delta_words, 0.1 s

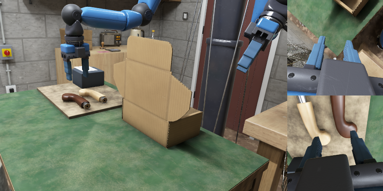R -245 239 881, 4 100 3, -73 5 -68, 60. L 288 118 641, -47 86 -22, 35 41 84, 40. Base. Camera 1179, 2 33 94, 100 -6 0

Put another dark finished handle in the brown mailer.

R left 12 near 2 tipaway 0 L right 1 away 1 B500500500
